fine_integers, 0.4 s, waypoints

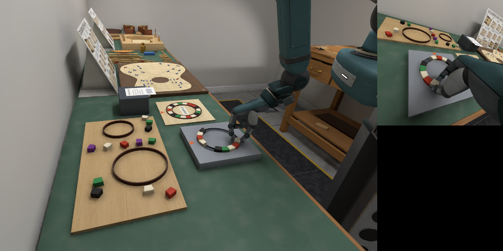R 384 151 45, 2 32 -95, 100 -5 1, 5, tips 15 34 124, 15 63 125, 6 45 65. Base. Camera 376 767 429, 23 -83 -51, -95 -31 6
38364,15061,4498,-20986,-20013,-3558,465,1526,3406,12393,1543,6259,12534,620,4483,6489,0,0,0

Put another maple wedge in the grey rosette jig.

38404,15094,3995,-20990,-20017,-3561,279,1507,3429,12377,1558,6248,12507,616,4483,6478,7,0,2
